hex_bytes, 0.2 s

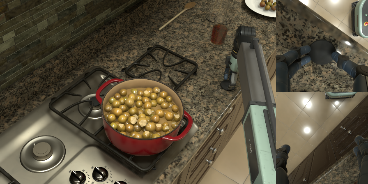R 748 756 927, 0 100 0, -99 0 -14, 126, tips 0 -75 146, 12 74 147, -12 74 147. L 437 959 1035, 0 100 1, -12 1 -99, 42, tips 0 28 144, 12 -31 146, -12 -31 146. Camera 981, 4 71 71, 100 -5 0

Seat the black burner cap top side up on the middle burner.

8008008008008008000008008008008008008008008008007FA805772800800800C218007DE7F98008277FA80081F7FD
